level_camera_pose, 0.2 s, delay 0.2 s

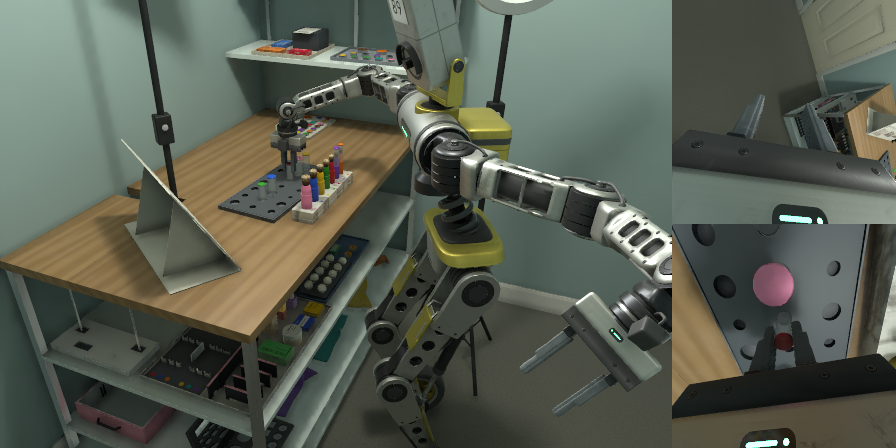R -161 745 1720, 0 100 0, 92 0 -39, 21. L 265 517 501, -71 70 -9, -50 -41 76, 50. Base. Camera 1606, 0 49 87, 100 0 0
R460686680500600500592500461021 L566629375429570491450459576050 B500500500

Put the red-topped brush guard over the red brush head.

R468673676500600500592500461000
